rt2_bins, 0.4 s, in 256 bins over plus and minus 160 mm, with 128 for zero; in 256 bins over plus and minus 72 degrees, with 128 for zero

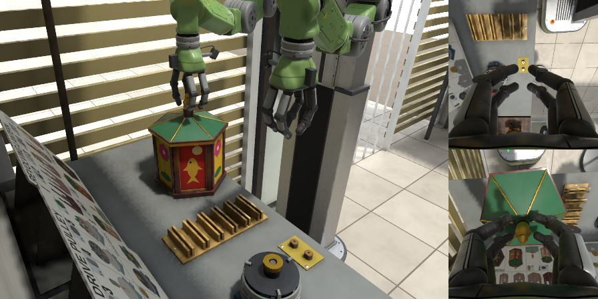R 482 -22 250, 1 0 -100, 6 100 0, 37, tips 18 -27 146, 18 26 147, -18 27 147, -18 -26 147. L 455 302 293, 0 0 -100, -100 7 0, 15, tips 18 15 146, 18 -16 146, -18 -15 147, -18 15 146. Base. Camera 974 721 610, -55 -67 -50, -77 63 1

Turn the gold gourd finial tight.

0 132 128 130 128 129 216 180 128 128 128 128 128 128 128 128 128 128 128 128 128 128 128 128 128 128 226 128 128 128 128 128 128 128 128 128 128 128 128 128 128 128
